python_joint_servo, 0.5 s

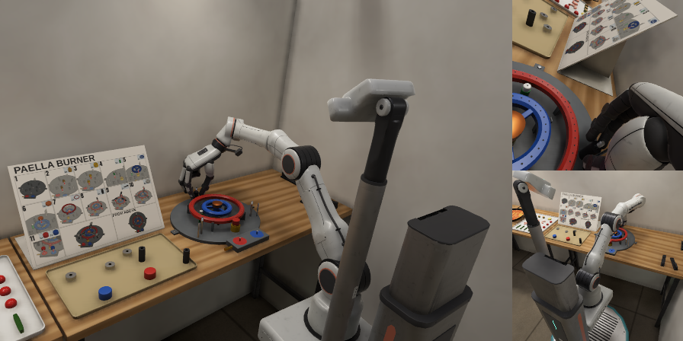R joints 3 40 59 12 92 -115, 739 112 57, 1 2 -100, 21 98 3, 20, tips 21 45 177, 33 86 178, 8 86 178, -15 60 81, -32 59 74. Torso joints 301. Base. Camera -480 796 760, 72 -57 -39, -58 -81 12
arm.servo_j([0.045, 0.698, 1.022, 0.201, 1.609, -2.011])
arm.gripper.move(0.020)
arm.move_thumb(0.021, 0.045, 0.177)
arm.move_index(0.033, 0.086, 0.178)
arm.move_middle(0.008, 0.086, 0.178)
arm.move_ring(-0.015, 0.060, 0.081)
arm.move_little(-0.032, 0.059, 0.074)
torso.move(0.301)
base.move(0.000, 0.000, 0.000)

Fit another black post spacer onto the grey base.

arm.servo_j([0.044, 0.694, 1.006, 0.191, 1.627, -2.006])
arm.gripper.move(0.028)
arm.move_thumb(0.021, 0.042, 0.177)
arm.move_index(0.033, 0.091, 0.178)
arm.move_middle(0.009, 0.092, 0.178)
arm.move_ring(-0.014, 0.057, 0.090)
arm.move_little(-0.030, 0.056, 0.082)
